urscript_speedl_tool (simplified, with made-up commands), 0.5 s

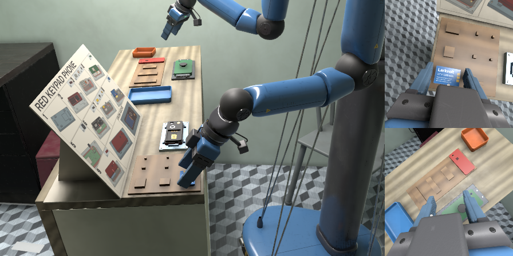R -120 422 1498, -49 82 29, 51 0 86, 60. L -55 559 740, -58 82 1, 1 0 100, 66. Base. Camera 592, -3 50 86, 100 6 0

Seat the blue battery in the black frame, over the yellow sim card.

right: speedl(in_tool([0.000, 0.000, 0.000, 0.00, 0.00, 0.00]), a=5)
right: rq_move(93)
left: speedl(in_tool([0.001, 0.000, -0.001, 0.00, 0.00, 0.00]), a=5)
left: rq_move(94)
set_base([0.000, 0.000, 0.000])
